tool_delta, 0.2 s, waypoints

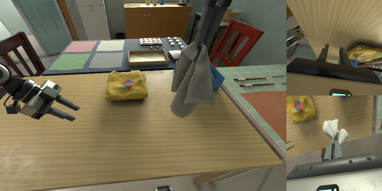R 141 99 282, 0 100 3, 100 0 1, 7. L -252 338 243, 58 82 4, -8 0 100, 35. Base. Head -6 46. Camera 1233, 0 72 70, 100 0 0

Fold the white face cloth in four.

R498476498500500498499 L495498501500487500500 B500500500
